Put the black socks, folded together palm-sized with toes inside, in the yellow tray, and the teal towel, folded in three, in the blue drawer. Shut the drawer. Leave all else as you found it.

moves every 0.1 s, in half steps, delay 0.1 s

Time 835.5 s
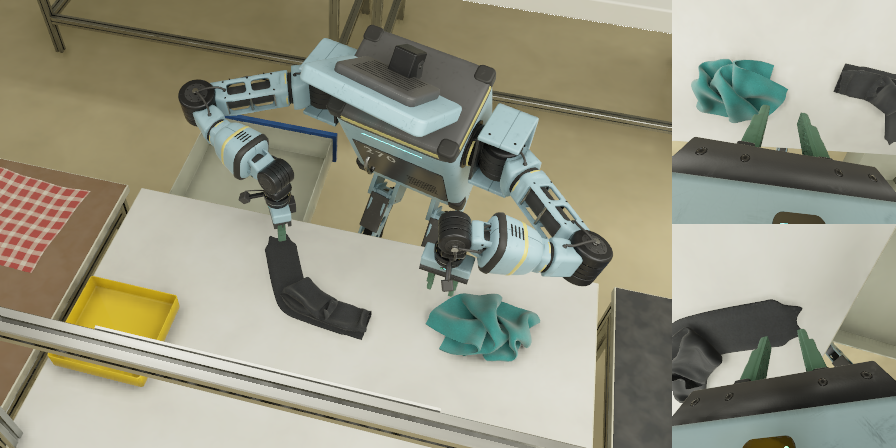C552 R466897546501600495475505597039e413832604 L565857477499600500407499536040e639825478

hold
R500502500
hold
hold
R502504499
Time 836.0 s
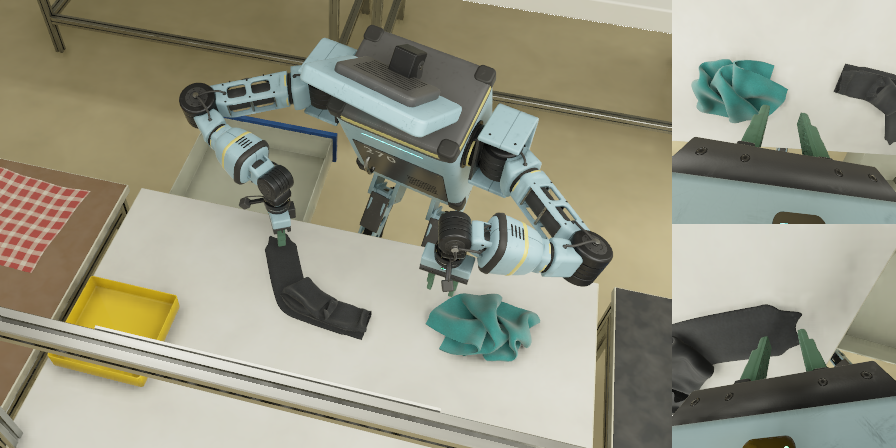C552 R466902546501600495475505597039e413835605 L565857477499600500407499536040e639825478

R504508499
R504510499
R504510499
R502512499
R500512500
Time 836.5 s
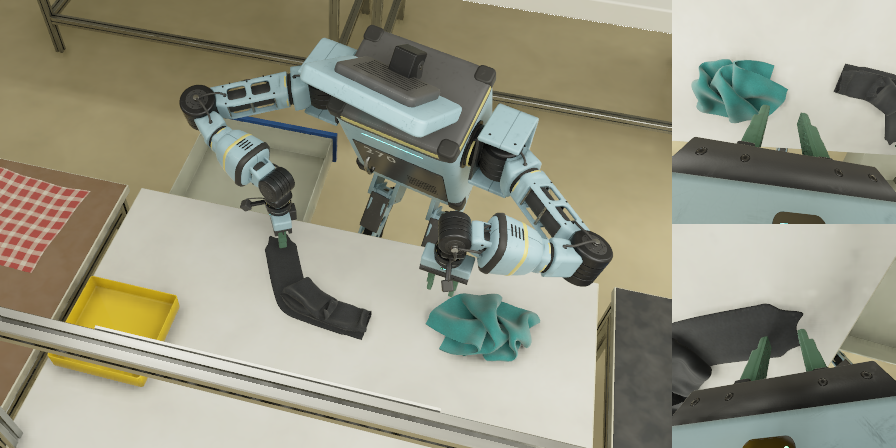C552 R467904546501600495475505597039e413836604 L565857477499600500407499536040e639825478

R500512500
R500512500
R500512500
R500510500
R500500500
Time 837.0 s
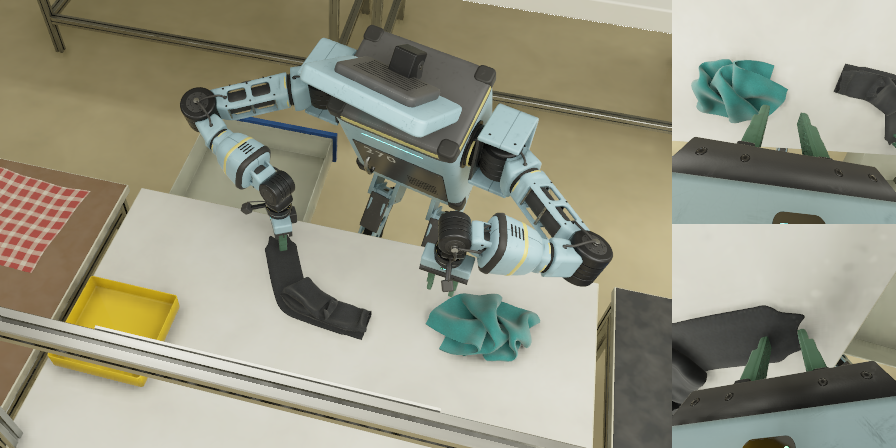C552 R467907546501600495475505597039e413837603 L565857477499600500407499536040e639825478

hold
hold
hold
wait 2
R500502500502502499488
R500504500504502501490
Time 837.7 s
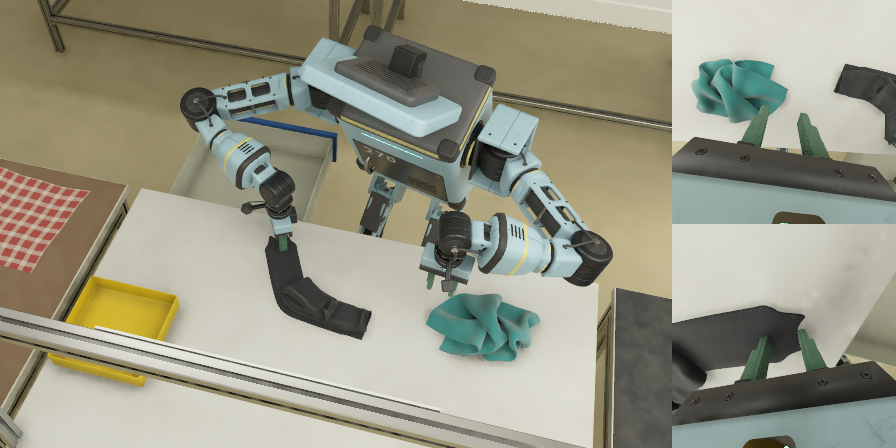C552 R467907546501600495475505597039e413837603 L565857477499600500407499536040e639825478

R500504500504500501490
R500502500504500501490
R500502500504500501490
R500504500504500501491
R498504501504500501491
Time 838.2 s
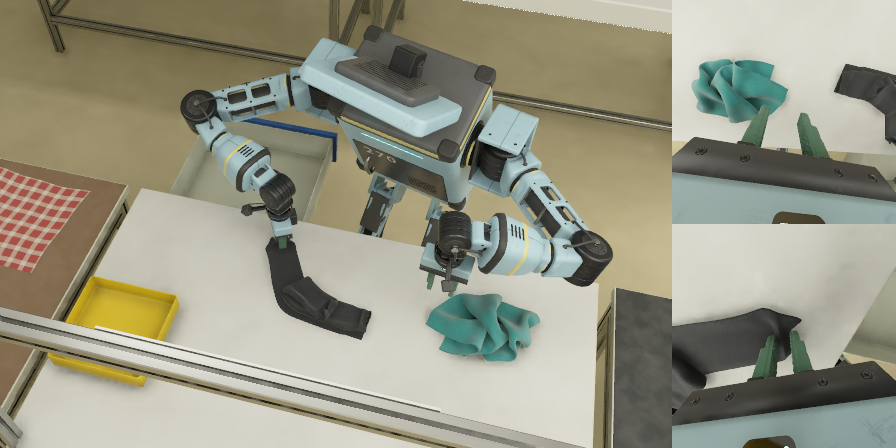C552 R467907546501600499475501597011e414837601 L565857477499600500407499536040e639825478

R499504503505500503495
R499504503503500501495
hold
hold
hold
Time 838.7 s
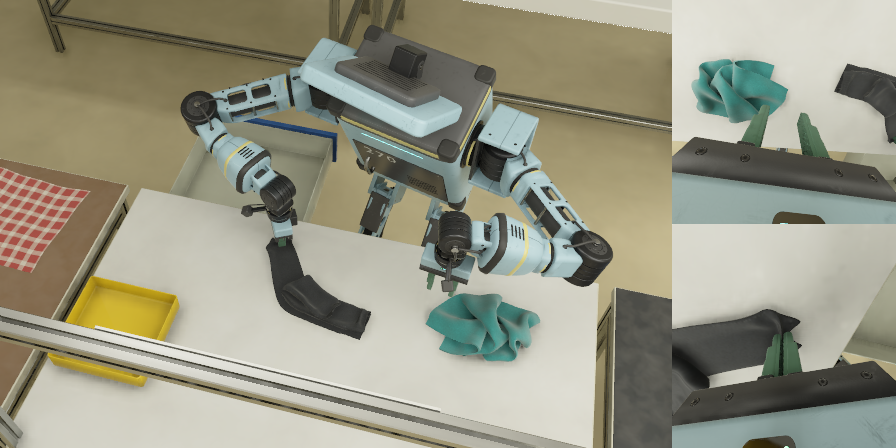C552 R467907546500600501475499597002e414837600 L565857477499600500407499536040e639825478

hold
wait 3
R507474489500492500500
R515442476498486501500
R523422461497480499500
R530418450500474500500
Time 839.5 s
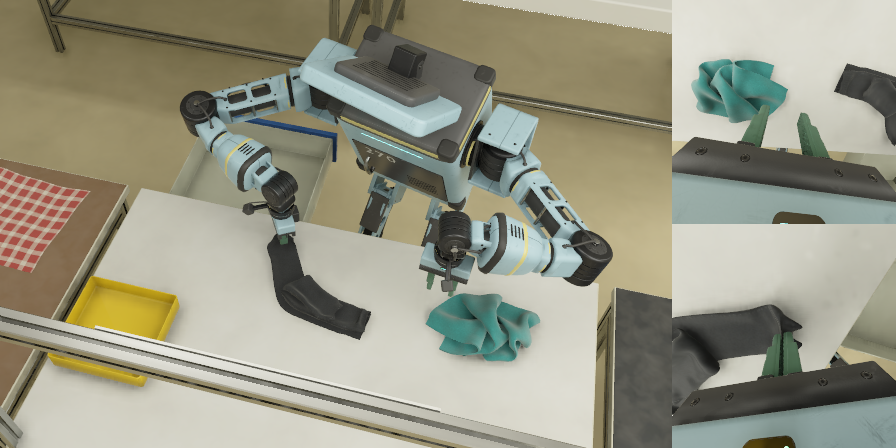C552 R469899542500600500468500595002e414835597 L564857477499600500407499536040e639825478

R534428443503470501500
R538442437508468504500e535462408
R539456432511466507500
R539468432513466506500
R538486437513468508500
